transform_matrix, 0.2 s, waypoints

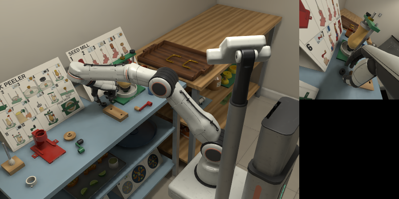R 708 47 50, 12 -4 -99, -19 -98 2, 40, tips 21 36 177, 34 97 178, 8 97 177, -14 57 93, -30 56 84. Base. Camera -325 853 985, 53 -60 -59, -77 -64 -4
matrix: 0.974 -0.189 0.122 0.708 -0.185 -0.982 -0.041 0.047 0.128 0.018 -0.992 0.050; gripper: 0.040; thumb: 0.021 0.036 0.177; index: 0.034 0.097 0.178; middle: 0.008 0.097 0.177; ring: -0.014 0.057 0.093; little: -0.030 0.056 0.084
base: 0.000 0.000 0.000

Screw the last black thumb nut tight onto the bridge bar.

matrix: 0.974 -0.187 0.127 0.718 -0.183 -0.982 -0.040 0.045 0.132 0.016 -0.991 0.033; gripper: 0.036; thumb: 0.021 0.040 0.177; index: 0.034 0.095 0.178; middle: 0.008 0.095 0.177; little: -0.030 0.055 0.084
